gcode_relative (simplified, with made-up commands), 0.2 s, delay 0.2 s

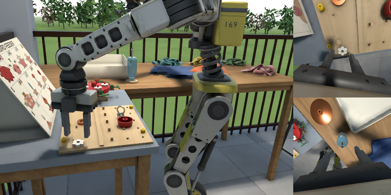R 368 -258 1047, 0 0 -100, 0 -100 0, 76. L 403 483 851, 0 0 -100, -100 4 0, 47. Base. Camera 157 1058 1163, 9 -94 -32, -99 -10 3

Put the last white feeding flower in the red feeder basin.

T2 G91 G1 X0.5 Y-0.2 Z-0.6
